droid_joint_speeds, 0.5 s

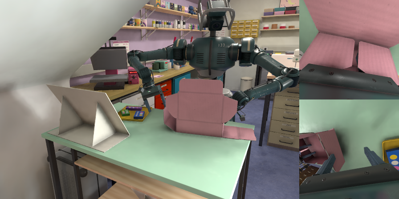R joints 82 63 -95 101 -80 66 -147, 447 -255 100, 1 35 -94, 1 -94 -35, 90. L joints 63 40 -90 95 93 -46 136, 441 53 19, 1 -59 -80, 100 2 0, 46. Torso joints 408. Base. Camera 1531 104 484, -90 -34 -28, -34 94 -2

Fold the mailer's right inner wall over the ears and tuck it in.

[-0.15, -0.23, 0.06, 0.02, 0.16, -0.32, 0.09, 0.18, 0.00, 0.00, 0.00, 0.00, 0.00, 0.00, 0.00, 0.58, -0.002, 0.000, 0.000, 0.000]
